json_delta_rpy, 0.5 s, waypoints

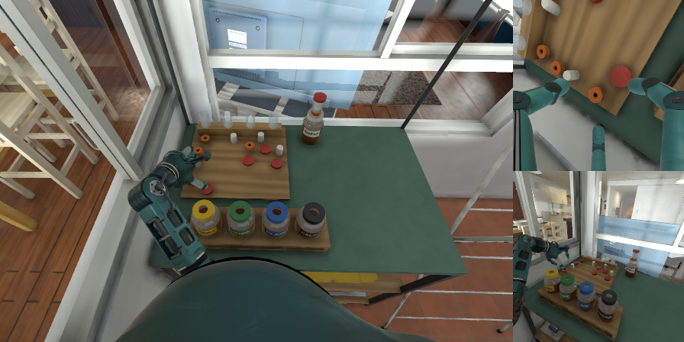R 561 131 123, 45 -16 -88, -84 26 -48, 85, tips 0 -51 152, 44 26 152, -44 25 152. Base. Head -8 55. Camera 101 -10 761, 57 -8 -82, -14 -99 0

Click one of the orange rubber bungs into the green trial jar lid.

{"arm": {"position": {"x": 35.6, "y": 26.3, "z": -47.9}, "rotation": {"roll": 0.6, "pitch": 0.0, "yaw": 4.0}, "thumb": {"thumb_x": 0.0, "thumb_y": 1.4, "thumb_z": 0.0}, "index": {"index_x": -0.4, "index_y": 0.1, "index_z": 0.0}, "middle": {"middle_x": 1.5, "middle_y": -0.4, "middle_z": 0.0}}, "head": {"pan": 0.2, "tilt": 0.0}}
